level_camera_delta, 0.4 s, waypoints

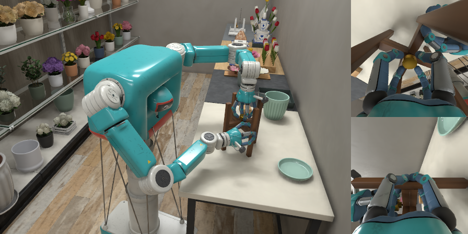R 338 641 1024, 94 1 34, -25 71 66, 25, tips 0 -7 121, 7 0 123, 0 32 122, -31 0 122. L 310 598 1110, 0 100 1, 1 1 -100, 37, tips 0 25 123, 25 0 123, 0 -25 123, -25 0 123. Base. Camera 763, 1 48 88, 100 -1 0

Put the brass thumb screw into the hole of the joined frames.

R500499500501500500485t502519486i469506474m504460475r538508476 L500500500500396500499t500500500i500500500m500500499r500500500 B500500500
